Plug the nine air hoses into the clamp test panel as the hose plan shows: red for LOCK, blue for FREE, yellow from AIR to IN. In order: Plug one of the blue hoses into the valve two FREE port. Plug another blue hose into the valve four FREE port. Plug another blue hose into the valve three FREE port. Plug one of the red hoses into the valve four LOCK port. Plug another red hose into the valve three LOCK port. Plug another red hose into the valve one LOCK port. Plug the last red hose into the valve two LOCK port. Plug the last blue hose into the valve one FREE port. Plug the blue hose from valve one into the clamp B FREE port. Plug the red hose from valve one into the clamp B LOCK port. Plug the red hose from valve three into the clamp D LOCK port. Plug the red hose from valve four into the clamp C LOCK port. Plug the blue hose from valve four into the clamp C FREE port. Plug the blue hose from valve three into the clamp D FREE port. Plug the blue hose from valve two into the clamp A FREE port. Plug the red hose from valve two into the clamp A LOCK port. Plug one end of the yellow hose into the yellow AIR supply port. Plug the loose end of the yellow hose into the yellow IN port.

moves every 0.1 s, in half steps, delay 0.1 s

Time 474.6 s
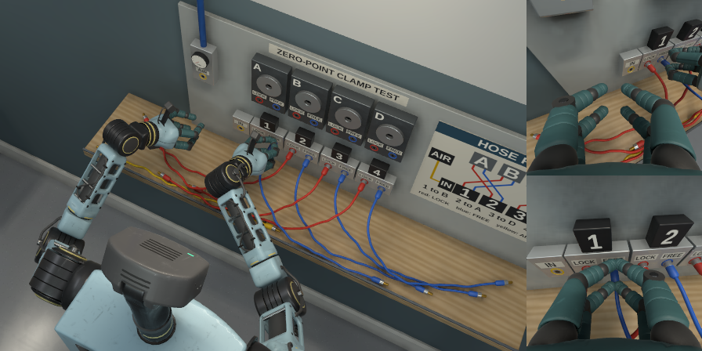C556 R513850504547547574585500447000t519498630i519507632m481506632r481495631e520842396 L466842513567553552561500421017t519517631i519484631m481484631r481517631e392855432

R492498484t500513493i500477487m500477487r500521488
R495498485t500515492i500475486m500476486r500523487
Ri500474485m500475485r500524486
R497496490500500500500t500516491i500473484m500474484r500525485
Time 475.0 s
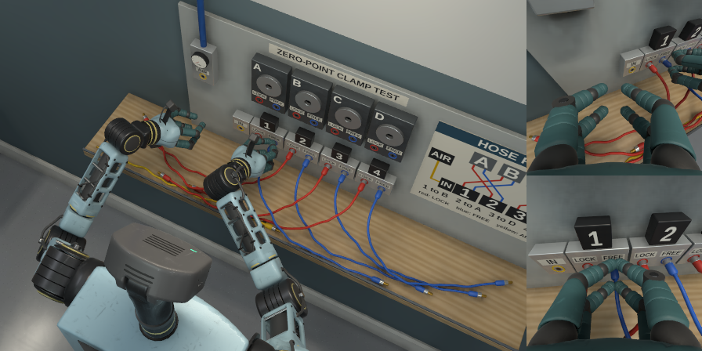C556 R512850502547547575585500447000t519497631i519507632m481507632r481494632e520844395 L466843514567553552561500421017t519517631i519484631m481484631r481517631e392855432

R498496492t500517490i500472483m500473483r500526484
Rt500518490i500471482m500472482r500527483
Ri500470481m500470481r500528482
Rt500519489i500469480m500469480r500529481
Rt500520488i500468479m500469479r500530480
Ri500467478m500468478r500531479
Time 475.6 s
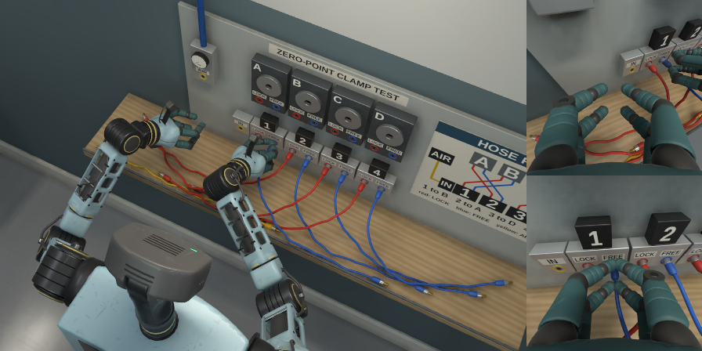C556 R512850502547546575585500447000t519497631i519507632m481506632r481494631e520845395 L466843514567553552561500421017t519517631i519484631m481484631r481517631e392855432

Rt500521487i500466477m500467477r500532478
Rt500522487i500465476m500466476r500533477
Rt500523486i500464475m500465475r500534476
Rt500523485i500463473m500464473r500535474
Rt500524484i500463472m500463472
Ri500462471m500462471r500536472
Rt500525483i500461470m500462470r500537471
Ri500460469m500461469r500538470
Rt500526482i500459467m500460468r500539469
Ri500459466m500459466r500539467
Rt500527481i500458465m500459465r500540466
Rt500528480i500457464m500458464r500541465
Ri500457463m500457463r500541464
Rt500529479i500456461m500457462r500542463
Rt500529478i500455460m500456460r500542461
Rt500530477i500455459m500456459r500543460
Ri500454457m500455458r500543459
hold
hold
hold
hold
hold
hold
hold
hold
hold
hold
hold
hold
hold
hold
hold
hold
hold
hold
hold
hold
hold
hold
hold
hold
hold
hold
hold
Rr500543459
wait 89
R499498494t500529478i500455459m500456459r500542461 L507488492500498500500
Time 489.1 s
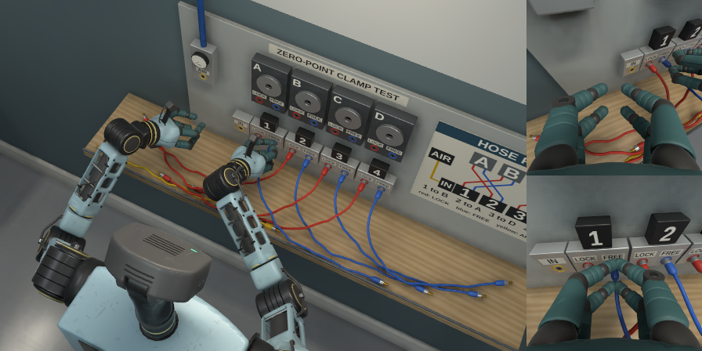C556 R512850502547546575585500447000t519498630i519507632m481506632r481495631e520845395 L466843514567553552561500421017t519517631i519484631m481484631r481517631e392855432

R500498496t500519487i500466474m500466474r500532476 L514474488500494500500
R501498497t500500497i500490492m500491492r500508493 L529450481500490500500
R502498499t500487501i500508499m500509499r500490500 L541428475500484500500
Rt500487501i500510500m500510499r500488500 L554410469500480500500
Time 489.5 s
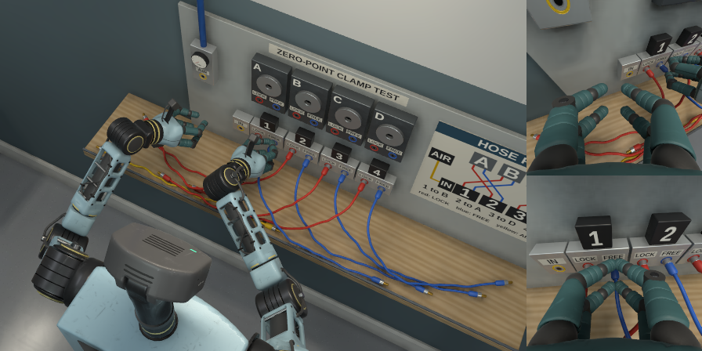C556 R512850503547546575585500447000t519495630i519507631m481508632r481494631e520844395 L469838512565553554564500423017t519517631i519484631m481484631r481517631e393855433

Rm500510500r500487501 L559398466500478500500
R500494496m500507500r500493501 L561394465500476500500
R501488493m500502500r500498500 L563392464502476499500
R501478488i500501500e508496503 L561396465502478499500
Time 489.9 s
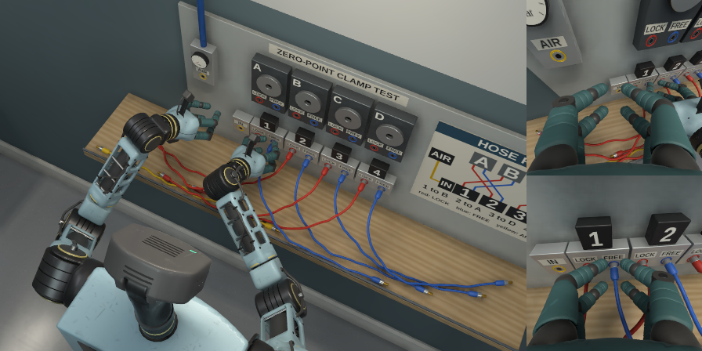C556 R512850502547547575585500447016t519484631i519516631m481518631r481483631e519844395 L478822508557553562573500432017t519517631i519484631m481484631r481517631e403850441

R505470479500502500500t500505500i500494500m500495500r500505500 L556404468502480499500
R519470462502506499500 L545424473500484500500
R539478443502514499500t500505500m500495500r500505500 L530444480500488500500
R561488421502520499500t500503500m500495500r500504500 L518468487
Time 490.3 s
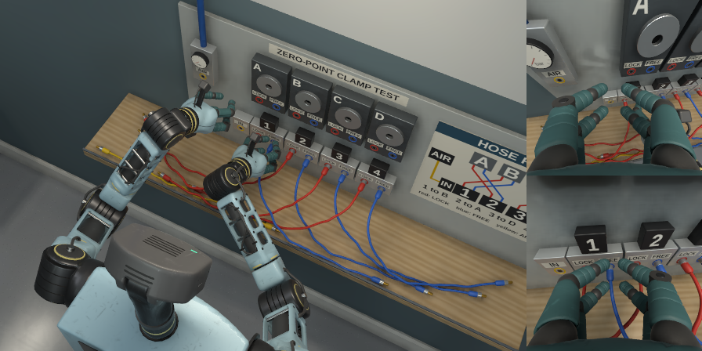C556 R514845499548546574584500445008t519488631i519512631m481514631r481486631e521844395 L486808503550553568581500441017t519517631i519484631m481484631r481517631e416842449

R579494407501526497500t500507497i500489495m500489496r500511496e546538457
R588498398501528497500t500501500i500499500m500498500r500502500e549540451
R593500396501530497500i500501500e550536448
R592502394501532497500e547534446 L501498497
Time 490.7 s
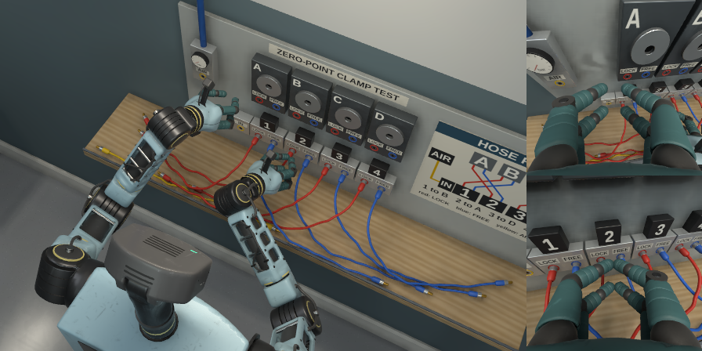C556 R526844484558545568576500435000t519492630i519507630m481508630r481492630e528851388 L488805502549553569582500442017t519517631i519484631m481484631r481517631e420839451

R592502394501532497500e532536439
R592502394501532497500e514540435
R594502393501532497500e497544430
R594502393501532497500e495540431
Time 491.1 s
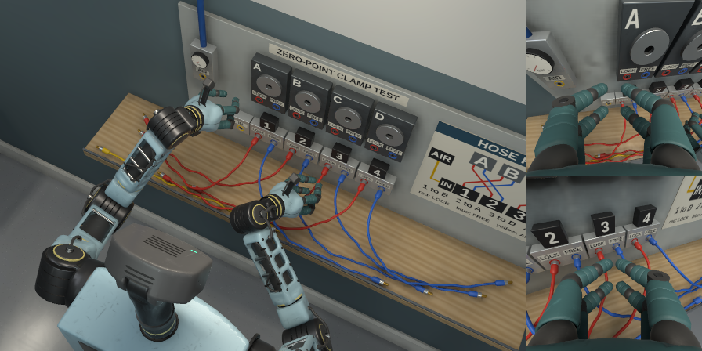C556 R541845467568544558565500424003t519490631i519510631m481510631r481490631e534857378 L488805502549553569581500442017t519517631i519484631m481484631r481517631e420839451

R594502393501532497500e488538430
R594502393500532496500e497530432
R593502391500532496500e492526435
R593500391500532496500e492522435
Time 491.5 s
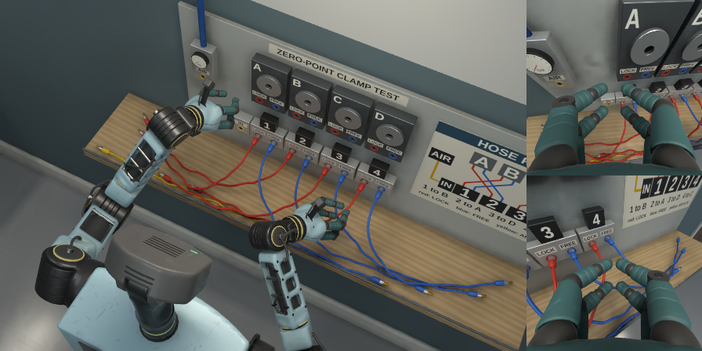C556 R556845450577543547552500414003t519490631i519510631m481510631r481490631e533864366 L488805502549553569581500442017t519517631i519484631m481484631r481517631e420839451

R592502394501534497500e497518436
R585512402501534497500e506512441
R576526411501536497500e505510446
R557556434500536496500e474514457
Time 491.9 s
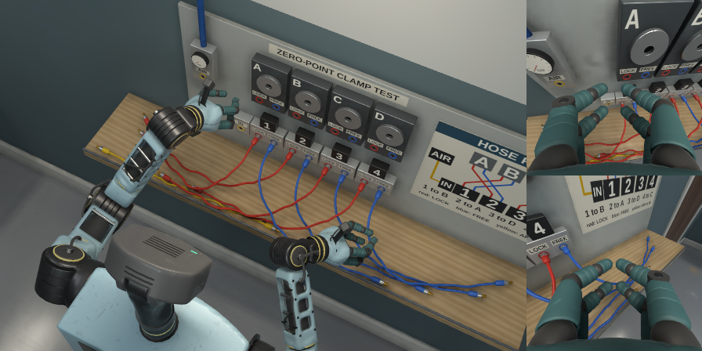C556 R571846434584542533536501407003t519490631i519510631m481510631r481490631e533867355 L488805502549553569581500442017t519517631i519484631m481484631r481517631e420839451

R537584457500538496500t500494500i500506500m500506500r500494500e458514469
R516608479500534496500t500493500i500507500r500493500e456510479
R504616491501526497500r500494500e468506485
R500600496499516498500m500503500e480504487
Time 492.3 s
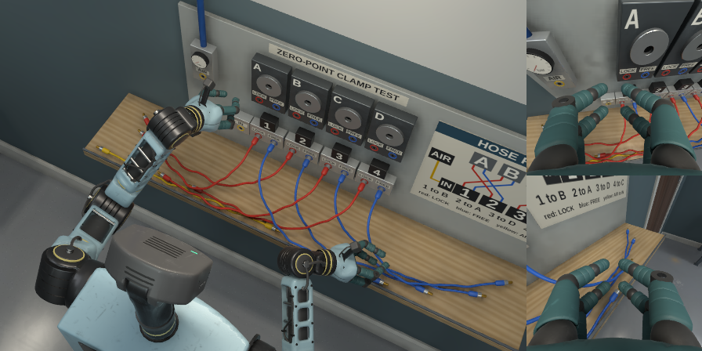C556 R577859427590540516517500401013t519485631i519514631m481515631r481485631e529869348 L488805502549553569582500442017t519517631i519484631m481484631r481517631e420839451

R498574496
R498542496
hold
hold
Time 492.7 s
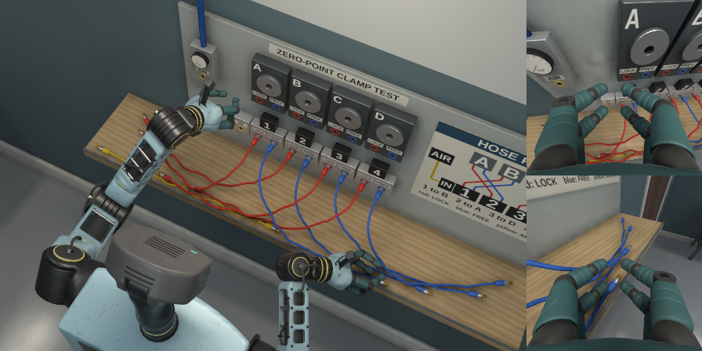C556 R577871426591540511512500401017t519483631i519517631m481517631r481483631e526869346 L488805502549553569582500442017t519517631i519484631m481484631r481517631e420839451

hold
hold
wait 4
R497504508490500498500 L497500499
R496508515479500497500
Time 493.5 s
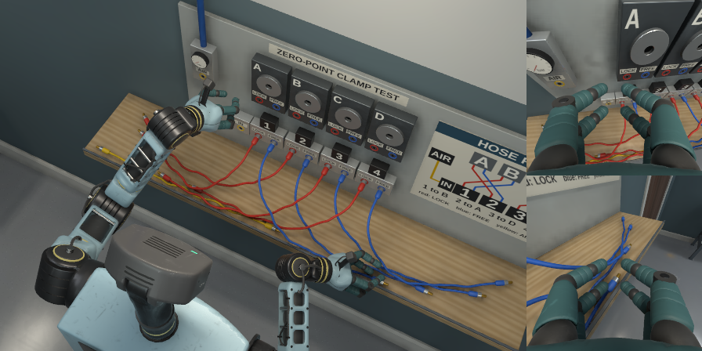C556 R577872426591540511512500401017t519483631i519517631m481517631r481483631e526870346 L488805502549553569582500442017t519517631i519484631m481484631r481517631e420839451

R494514523470500497500
R495518525465500497500
R494522519475500499500 L499498498
R496524509
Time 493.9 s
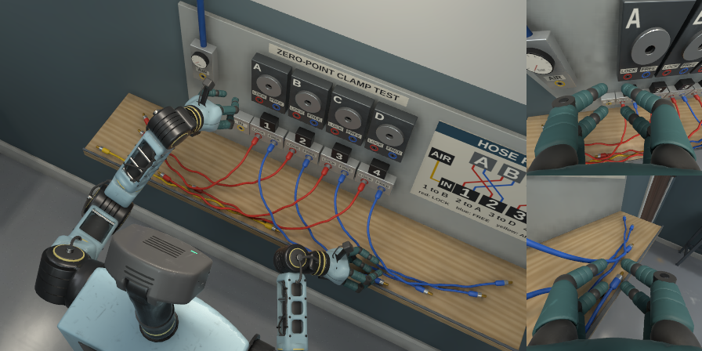C556 R577874430592540504512483402017t519483631i519517631m481517631r481483631e526869352 L488805503549553569582500442017t519517631i519484631m481484631r481517631e420839451

R500522504496500500500
R504518507
R508510516
R512506523503500501500
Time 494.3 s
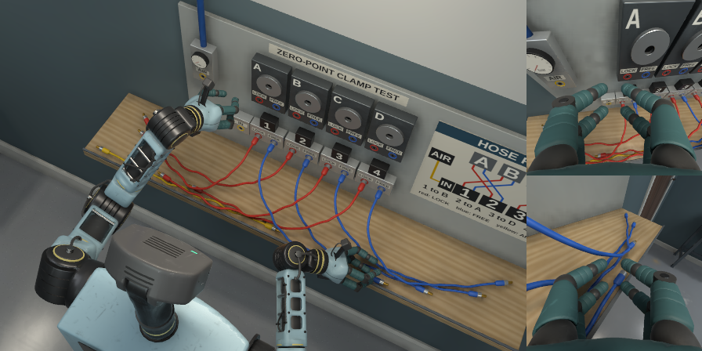C556 R577878431592540502512479403017t519483631i519517631m481517631r481483631e525869354 L488805502549553569582500442017t519517631i519484631m481484631r481517631e420839451

R512504519513500503500
R509506509524498504500
R507508496531498505500
R504508489533498504500e505506469
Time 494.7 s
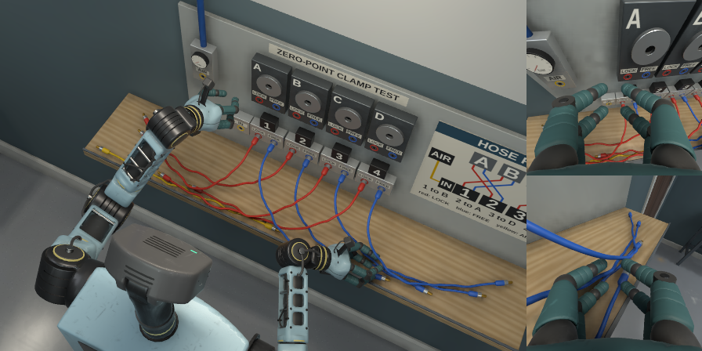C556 R578879434591540505512487402017t519483631i519517631m481517631r481484631e525868356 L487805503549553569582500442017t519517631i519484631m481484631r481517631e420839451

R503506492524500504500
R502504495
hold
R501504497502500499500t500505500i500495500m500496500r500504500
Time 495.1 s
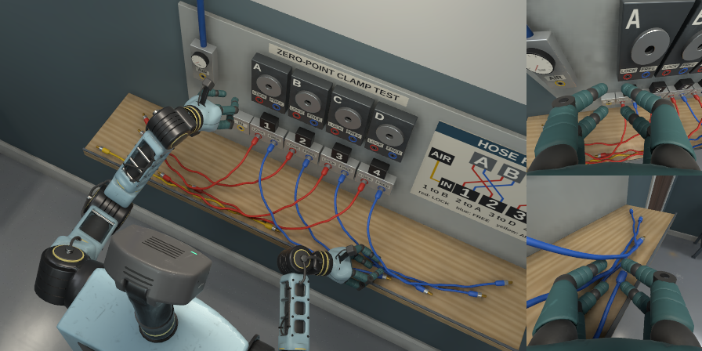C556 R579879434591541511512499401017t519483631i519517631m481516631r481484631e526869352 L487805502549553569582500442017t519517631i519484631m481484631r481517631e420839451

hold
Rt500505500m500496500r500505500
Rt500505500i500495500m500496500r500505500
Rt500505500i500495500m500496500r500504500
